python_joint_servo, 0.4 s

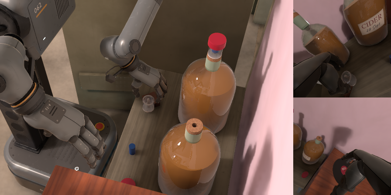R joints -4 83 48 122 90 -98 27, 431 -427 456, 0 0 -100, 100 0 0, 96, tips 17 -13 122, 29 106 124, 6 107 125, -18 107 121. L joints 85 38 -91 114 -133 84 -68, 438 -12 99, 1 0 -100, -98 -18 -1, 54, tips 17 -12 124, 27 -82 125, 6 -82 125, -16 -82 121. Torso joints 577. Camera 724 -774 1182, -21 56 -80, 93 36 0
right.servo_j([-0.067, 1.448, 0.832, 2.136, 1.566, -1.715, 0.464])
right.gripper.move(0.096)
right.move_thumb(0.017, -0.013, 0.122)
right.move_index(0.029, 0.106, 0.124)
right.move_middle(0.006, 0.107, 0.125)
right.move_ring(-0.018, 0.107, 0.121)
left.servo_j([1.480, 0.659, -1.589, 1.987, -2.321, 1.469, -1.195])
left.gripper.move(0.054)
left.move_thumb(0.017, -0.012, 0.124)
left.move_index(0.027, -0.082, 0.125)
left.move_middle(0.006, -0.082, 0.125)
left.move_ring(-0.016, -0.082, 0.121)
torso.move(0.577)

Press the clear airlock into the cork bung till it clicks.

left.servo_j([1.444, 0.625, -1.626, 1.954, -2.372, 1.447, -1.170])
left.gripper.move(0.029)
left.move_thumb(0.017, -0.025, 0.124)
left.move_index(0.026, -0.068, 0.125)
left.move_middle(0.006, -0.068, 0.125)
left.move_ring(-0.015, -0.068, 0.121)
